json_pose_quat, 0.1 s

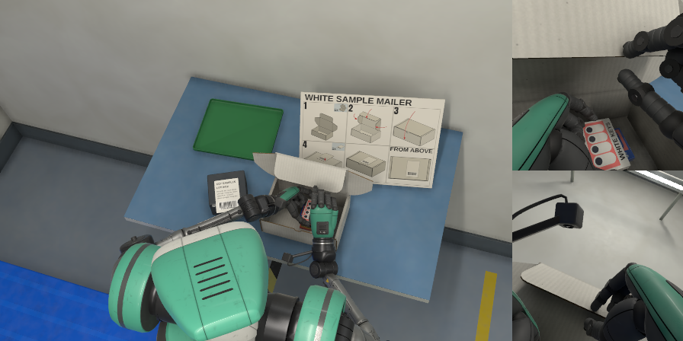R 491 -76 175, 94 29 -17, 17 0 98, 4, tips 15 31 124, 16 57 124, 6 43 74, -9 40 66, -21 40 59. L 487 -59 54, -3 -70 -72, -100 6 -1, 48, tips 17 -3 124, 15 -89 125, 6 -45 63, -10 -43 56, -22 -42 51. Base. Camera -325 -298 1716, 47 23 -85, 29 -95 -10
{"right": {"position": [0.491, -0.076, 0.175], "rotation": [0.368, 0.469, 0.602, 0.531], "gripper": 0.004, "thumb": [0.015, 0.031, 0.124], "index": [0.016, 0.057, 0.124], "middle": [0.006, 0.043, 0.074], "ring": [-0.009, 0.040, 0.066], "little": [-0.021, 0.040, 0.059]}, "left": {"position": [0.487, -0.059, 0.054], "rotation": [0.269, 0.635, -0.675, 0.262], "gripper": 0.048, "thumb": [0.017, -0.003, 0.124], "index": [0.015, -0.089, 0.125], "middle": [0.006, -0.045, 0.063], "ring": [-0.010, -0.043, 0.056], "little": [-0.022, -0.042, 0.051]}, "base": [0.000, 0.000, 0.000]}

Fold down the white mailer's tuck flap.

{"right": {"position": [0.492, -0.076, 0.174], "rotation": [0.367, 0.471, 0.603, 0.529], "index": [0.016, 0.057, 0.123], "middle": [0.006, 0.043, 0.073], "ring": [-0.010, 0.040, 0.065], "little": [-0.022, 0.040, 0.058]}, "left": {"position": [0.487, -0.059, 0.052], "rotation": [0.269, 0.635, -0.676, 0.261], "gripper": 0.033, "thumb": [0.015, -0.014, 0.124], "index": [0.015, -0.078, 0.125], "ring": [-0.010, -0.044, 0.055], "little": [-0.021, -0.041, 0.051]}}
